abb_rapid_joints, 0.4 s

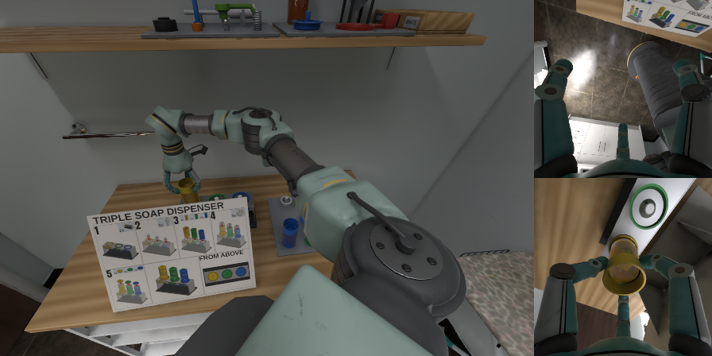R joints 87 32 -91 62 -123 103 40, 626 -275 201, 1 0 -100, -74 68 -1, 48, tips 0 -31 145, 29 17 146, -27 17 145. L joints 123 33 -90 101 -105 127 -64, 428 143 483, 0 0 -100, 0 -100 0, 142, tips 0 82 147, 71 -41 147, -71 -41 147. Torso joints 470. Base. Head -50 41. Camera 80 -64 693, 48 -57 -66, -76 -65 0
T_ROB_R: MoveAbsJ [87.0,32.5,-91.3,62.2,-123.5,103.3,40.0], vmax, fine, tool0;
T_ROB_R: g_MoveTo 48.1;
T_ROB_R: Set_thumb [0.0,-31.2,145.3];
T_ROB_R: Set_index [29.2,16.6,145.5];
T_ROB_R: Set_middle [-26.6,16.7,145.2];
T_ROB_L: MoveAbsJ [122.7,32.8,-89.9,100.8,-104.5,127.1,-63.8], vmax, fine, tool0;
T_ROB_L: g_MoveTo 142.1;
T_ROB_L: Set_thumb [0.0,82.0,146.6];
T_ROB_L: Set_index [71.1,-41.0,146.5];
T_ROB_L: Set_middle [-71.1,-41.0,146.5];
Set_torso [469.7];
Set_base [0.0,0.0,0.0];
Set_head [-49.7,41.3];

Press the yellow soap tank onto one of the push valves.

T_ROB_R: MoveAbsJ [85.7,32.0,-91.3,61.0,-123.4,102.3,39.8], vmax, fine, tool0;
T_ROB_R: g_MoveTo 33.5;
T_ROB_R: Set_thumb [0.0,-0.1,129.4];
T_ROB_R: Set_index [-10.3,-5.8,120.2];
T_ROB_R: Set_middle [10.6,-5.3,120.9];
T_ROB_L: MoveAbsJ [122.6,32.5,-90.2,100.2,-104.6,127.1,-64.3], vmax, fine, tool0;
Set_base [-0.1,-0.1,0.0];
Set_head [-49.6,41.3];
